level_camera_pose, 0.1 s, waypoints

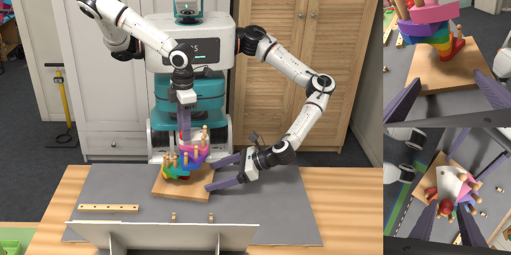R -33 669 1033, 0 100 0, 30 0 -96, 40. L 58 836 1016, -85 49 16, 19 0 98, 108. Base. Camera 1681, -1 53 85, 100 1 0
R492667508500600500530500404040 L514709504415549516519500598108 B500500500

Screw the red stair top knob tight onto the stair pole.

R492667508500600500547500412040 L514710504415550516519500598108
